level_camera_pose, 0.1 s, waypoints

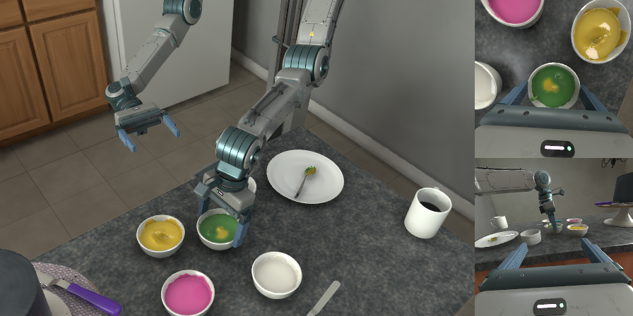R -160 731 875, 56 2 -83, -83 0 -56, 110. L 12 767 634, -12 99 -12, -70 0 72, 101. Camera 815, 4 67 75, 100 -7 0
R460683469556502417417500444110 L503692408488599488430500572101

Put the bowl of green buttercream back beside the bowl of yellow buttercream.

L503693409488598488430500571110
